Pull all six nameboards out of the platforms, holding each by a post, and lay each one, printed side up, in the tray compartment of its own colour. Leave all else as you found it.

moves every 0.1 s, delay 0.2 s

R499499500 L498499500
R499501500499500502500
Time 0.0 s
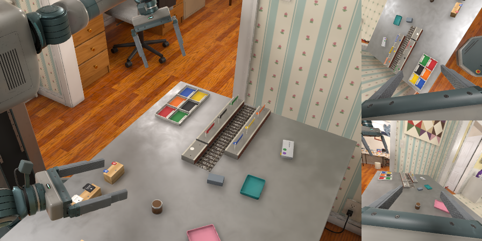C539 R458679408583521552554491416128e337717390 L486671540529592475404526487128e447634635

R499503499498501505500
R498507498496503508500
R498510497494504512500
R495512497492504515500
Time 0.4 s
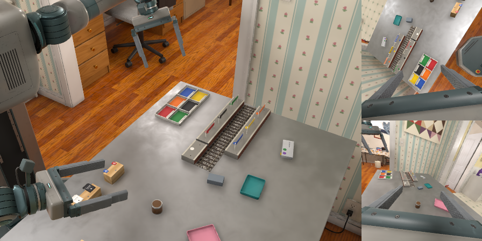C539 R458680408583526550554492416128e337716388 L486671540529592475404526487128e447634635

R493512495491505518500
R489513494490506519500
R485512493489506520500
R481510492489506520500
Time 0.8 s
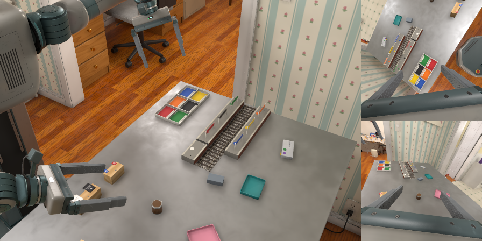C539 R457684407579543543551493414128e338711383 L486671540529592475404526487128e447634635

R478507492490506520500
R474505493490506520500
R471503492490506520500
R468500493490505520500
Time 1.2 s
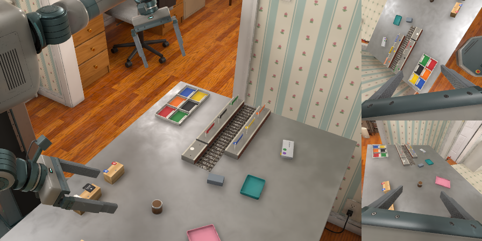C539 R450688404568567529545493411128e341699374 L486671540529592475404526487128e447634635

R465497492490505521500e508458478
R464495493490505520500e503453475
R465494493491505518500e499451475
R470494495493504514500e498458480
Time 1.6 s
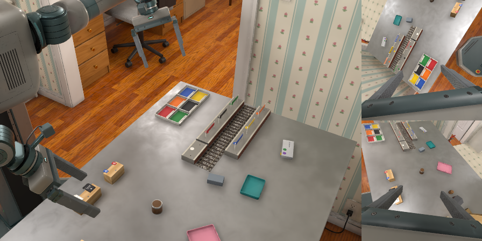C539 R439687401551584516541492409128e344686367 L486671540529592475404526487128e447634636

R475494496495503511500e498466485
R482495498497502508500e498474489
R488496499498501505500e498480492
Re498487495
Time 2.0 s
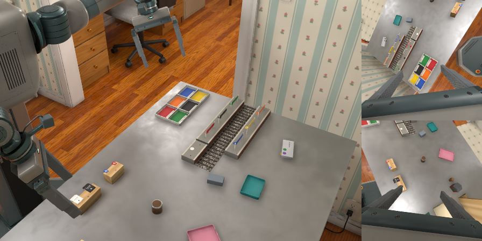C539 R430686400539592507538491408128e343673361 L486671540529592475404526487128e447634636

R496498500
hold
hold
R499499500500500500500 L499499500
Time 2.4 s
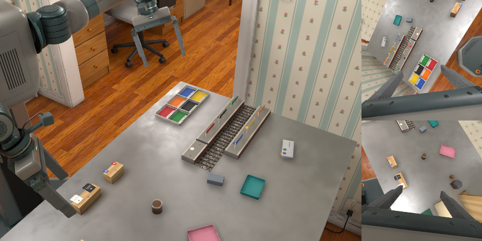C539 R429685400538592506538491408128e342670360 L486671540529592475404526487128e447634636

hold
hold
hold
R497499500
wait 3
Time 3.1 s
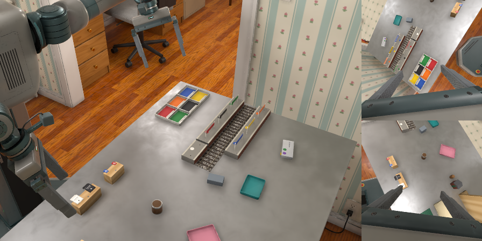C539 R429685400537593506538491408128e342670360 L486671540529592475404526487128e447634636

hold
B501503504
B504510514
B508520528
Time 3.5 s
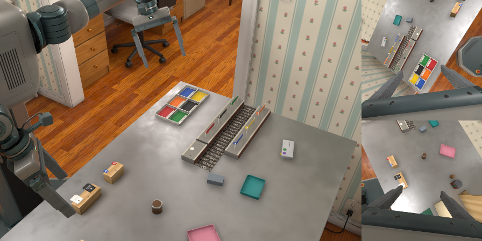C539 R429685400537593506538491408128e342670360 L486671540529592475404526487128e447634636

B511530541
B513539553
B515546562
B517551569
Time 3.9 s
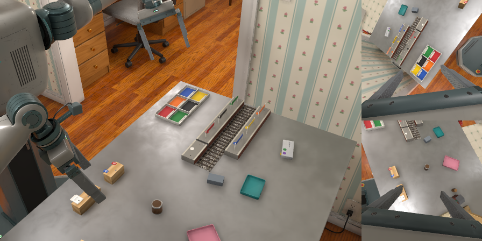C539 R452685417537592511549491413128e371670368 L493671563532593479407527476128e443634654

B518554574
B517555576
B517554574
B516551569
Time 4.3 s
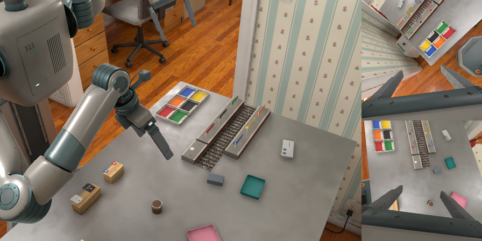C539 R491685457533593518566491425128e422670391 L499671608535593486414526456128e430634686

B515546562
B513538553
B511529542
B507520529
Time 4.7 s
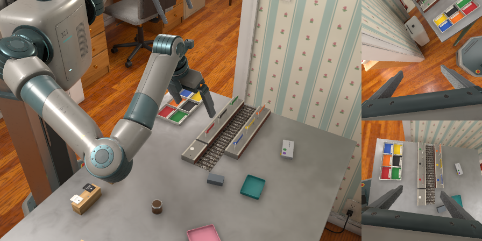C539 R516685498529593524579491439128e460670420 L496671649537592493424526441128e414634711

B504510514
hold
hold
hold
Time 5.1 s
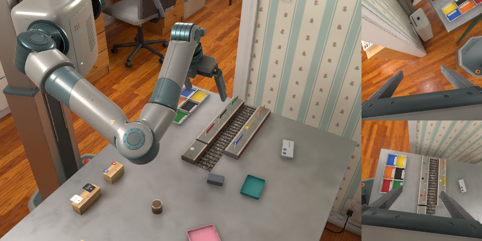C539 R521685510528593525582491443128e470670429 L493671659538592495427526437128e409634718

hold
hold
hold
hold
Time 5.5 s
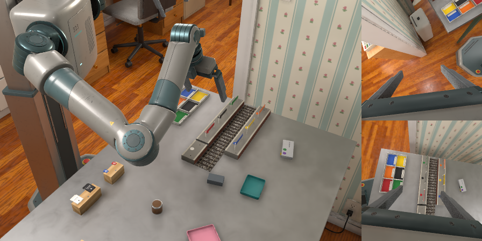C539 R521685510528593526582491443128e471670429 L493671659538592495427526437128e409634718

hold
hold
hold
R504507500501499501460e498498496
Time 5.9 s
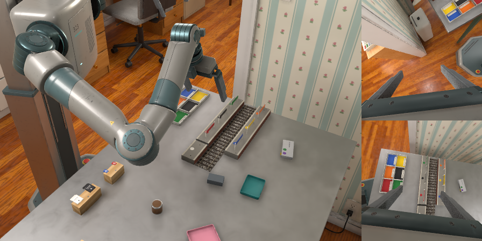C539 R521685509528593526582491443128e470670429 L493671659538592495427526437128e409634718

R509516500502498502460e496497494
R515529499504497503460e493505495
R518537499505497504460
R517543499504497504460
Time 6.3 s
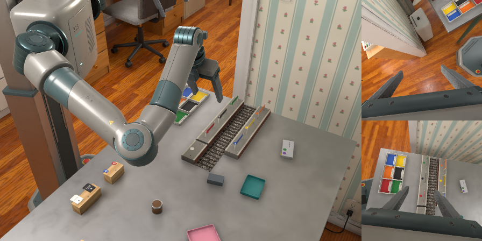C539 R524690510525593528583494445071e469669428 L493671659538592495427526437128e409634718

R514543500503497503479
R509535500502498501500
R504527499
R501517499
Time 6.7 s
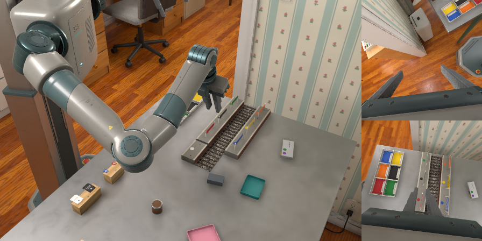C539 R529703510520593532585500447026e467675428 L493671659538592495427526437128e409634718

R500510499
R500504499
R499502500
hold
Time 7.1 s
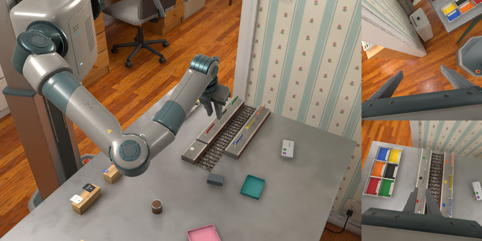C539 R530709510520592533585500448026e465679428 L493671659538592495427526437128e409634718

hold
hold
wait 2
R500506498
R501513497
